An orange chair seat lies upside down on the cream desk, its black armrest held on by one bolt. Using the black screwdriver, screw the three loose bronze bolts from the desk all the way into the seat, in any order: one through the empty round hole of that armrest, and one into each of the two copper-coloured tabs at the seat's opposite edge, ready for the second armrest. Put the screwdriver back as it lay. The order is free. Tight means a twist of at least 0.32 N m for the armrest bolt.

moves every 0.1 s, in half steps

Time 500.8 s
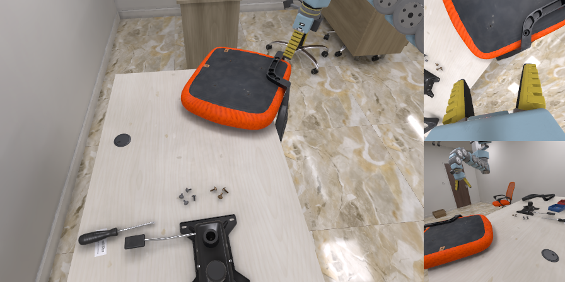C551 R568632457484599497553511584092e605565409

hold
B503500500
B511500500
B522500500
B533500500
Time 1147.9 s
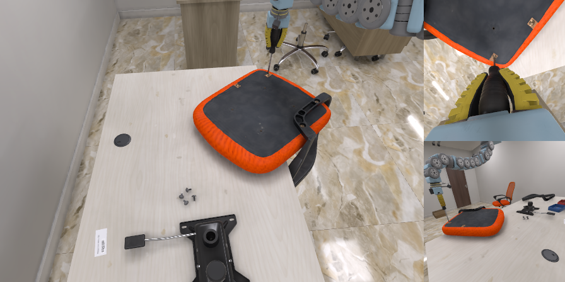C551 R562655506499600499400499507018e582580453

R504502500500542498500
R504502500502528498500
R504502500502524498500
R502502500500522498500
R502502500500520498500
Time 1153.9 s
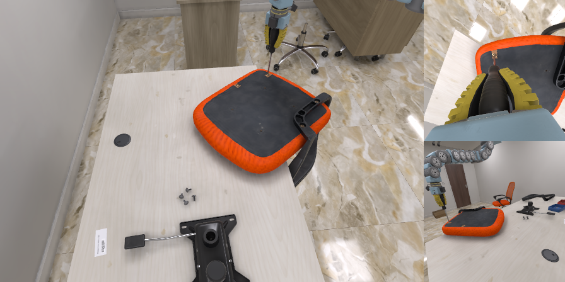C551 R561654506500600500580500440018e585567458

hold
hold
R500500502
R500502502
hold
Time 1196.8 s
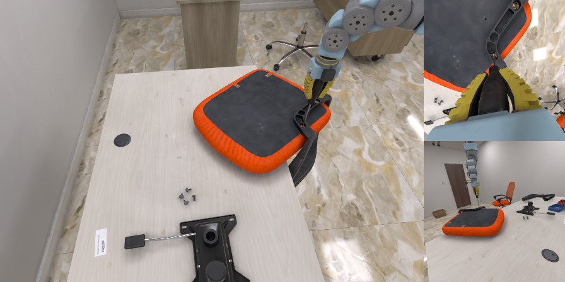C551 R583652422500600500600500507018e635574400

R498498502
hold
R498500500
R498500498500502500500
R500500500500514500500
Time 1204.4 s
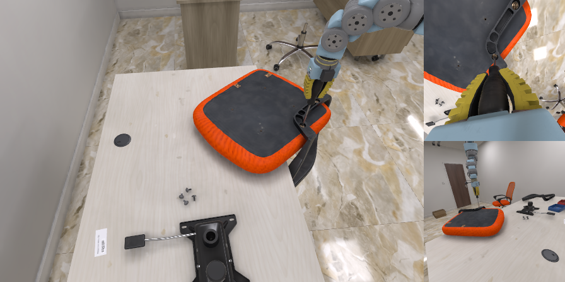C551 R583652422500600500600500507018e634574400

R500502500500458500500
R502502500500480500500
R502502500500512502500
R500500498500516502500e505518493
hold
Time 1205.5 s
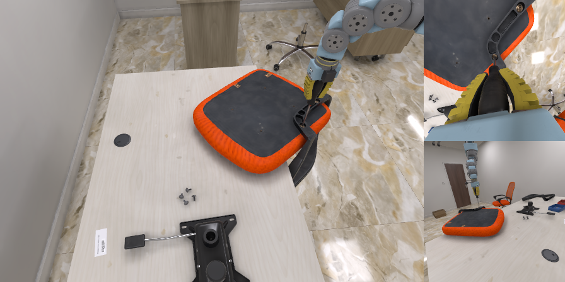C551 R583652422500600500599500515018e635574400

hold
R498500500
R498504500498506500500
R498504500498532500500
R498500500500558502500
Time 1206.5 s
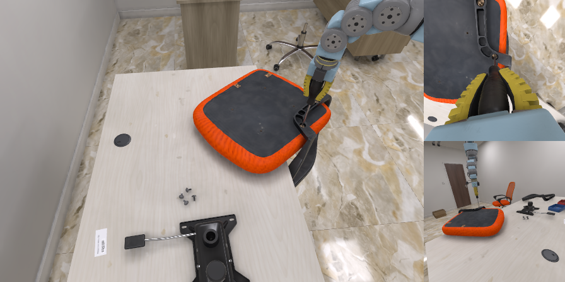C551 R583652422500600500580500440018e634578398

R500502498500570502500
R500502498500570502500
R500502500498570502500
R500502500498570500500
R500502500498572500500
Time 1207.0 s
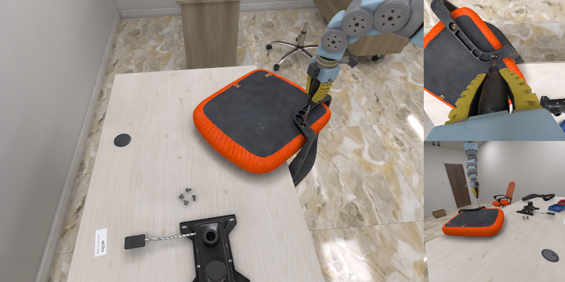C551 R583653422500600500525500403018e634580396

R500502498500572500500
R502502498500570502500
R502502500500570502500
R502502500498566500500
R500502500498540500500
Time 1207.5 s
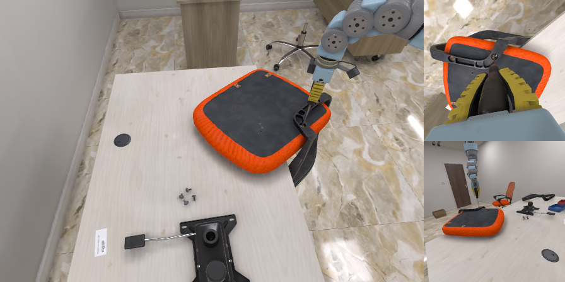C551 R584653422500600500464500407018e634581395

R500502498500514500500
R500502498
hold
hold
R500502500
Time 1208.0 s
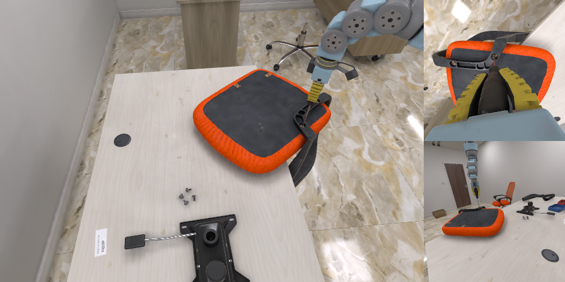C551 R584653422500600500453500412018e634581395

R498502500498506500500
R498502498498544502500
R498502498500584502500
R496502498500600502500
R498502500498604502500
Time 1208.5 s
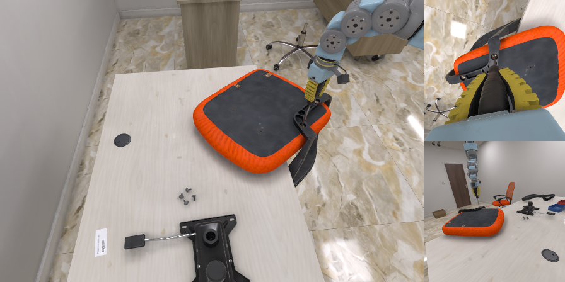C551 R583653422501600500415501447018e633580395

R498500500500604502500
R498500500500606502500
R498500500500606502500
R498500500500604502500
R498500500500604502500
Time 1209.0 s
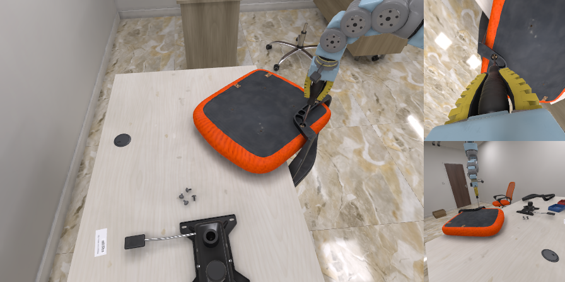C551 R583653422500600499410500543018e632579394

R498498500500604502500
R500498500502604502500e490480483
R498498502500596500500e484464486
R498498500502558500500
R500498500502520500500
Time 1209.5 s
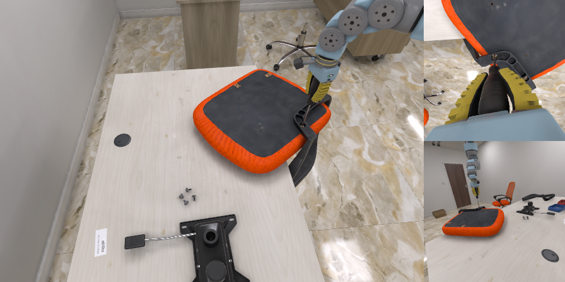C551 R583653422500600499473501596018e629573392

hold
hold
hold
R500498500502500500500
R500500502
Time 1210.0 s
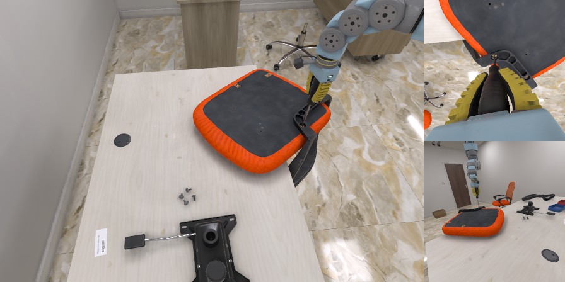C551 R583653422500600500475500597018e629573391

hold
hold
R500498502
hold
hold
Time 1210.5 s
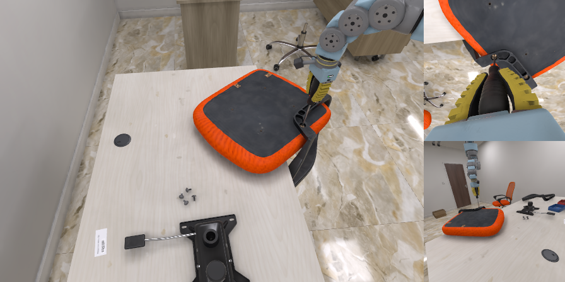C551 R583653422500600500475500597018e629573391

hold
R500500502502492500500
R500500502502454500500
R498500502502412500500
R500500502502394500500
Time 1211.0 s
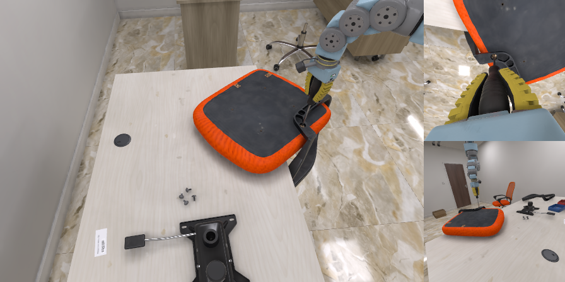C551 R583653422500600500443500582018e630576392

R498500502500392502500
R498500502500390502500
R498500500500390500500
R498500498502390502500
R500500500500392502500
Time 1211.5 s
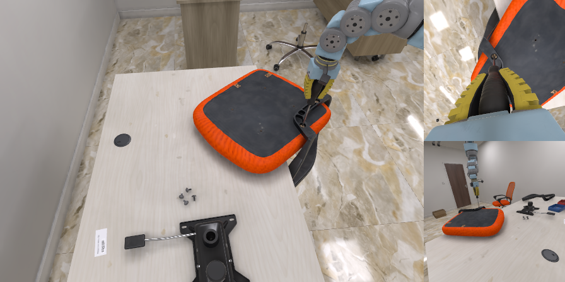C551 R583652422500600500400500492018e632580394

R500500500500392500500
R500500500500392500500
R500498498500392500500
R500498500500392500500
R500498498500392500500
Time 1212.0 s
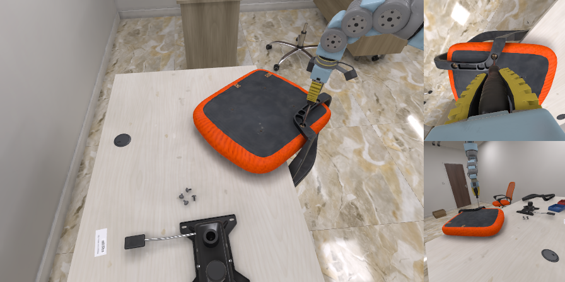C551 R583652422500600500457500410018e633581395

R502498500500392500500
R500498500500390500500
R500498500500392500500
R502498500500392500500
R502498500500392500500e503490510
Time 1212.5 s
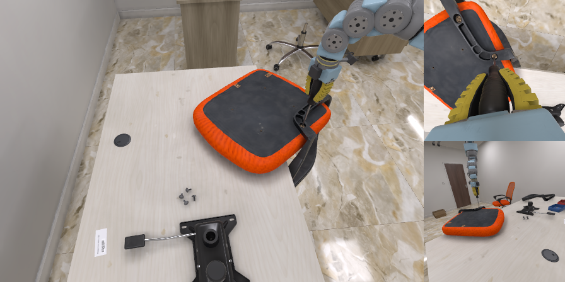C551 R584652422500600501547501412018e634582395

R500498502500392498500
R500498502500392498500
R502496502500392500500
R502496502500398500500
R500496502500438498500
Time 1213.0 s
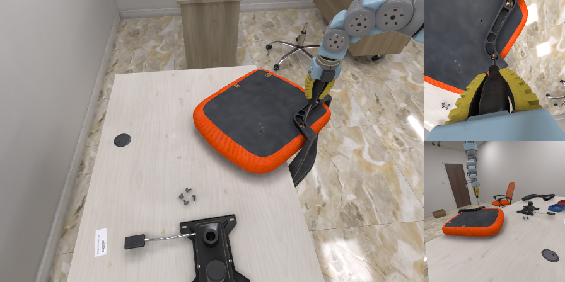C551 R584652422499600500600501505018e635578398

R500496502
R500496500500498500500
R500498500500500500500
hold
R500500500
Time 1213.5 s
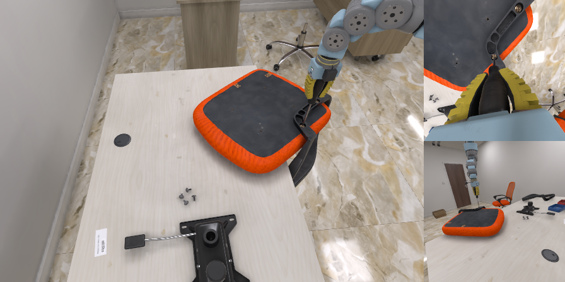C551 R584652422500600500599500514018e635577399

R500502500
R502506500
hold
hold
hold
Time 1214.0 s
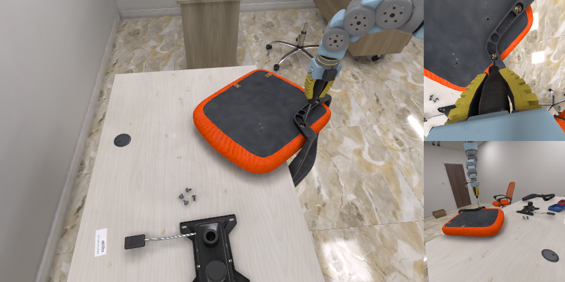C551 R584652422500600500599500514018e635577399

hold
R502504500500508500500
R502504500500546500500
R502504498500586500500
R500504496500606498500
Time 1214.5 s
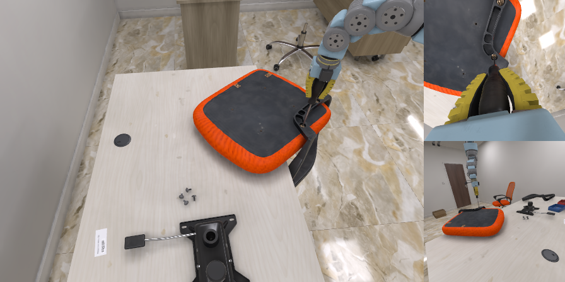C551 R584652422499600500598501480018e636580397

R498504496500610498500
R500502498500610500500
R500502498500608502500
R498502498500608500500
R498502498500608500500
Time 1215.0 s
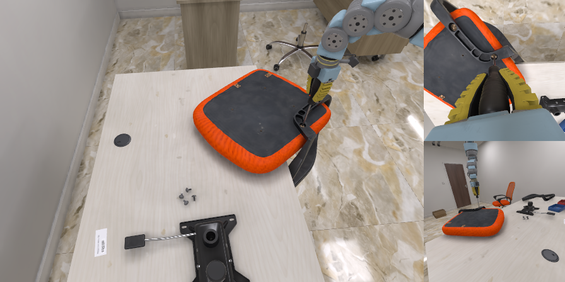C551 R584652422500600500531500405018e634581396

R498502498500608500500
R498502500500608500500
R498502500500608500500
R498502502500608500500
R498500502500608500500
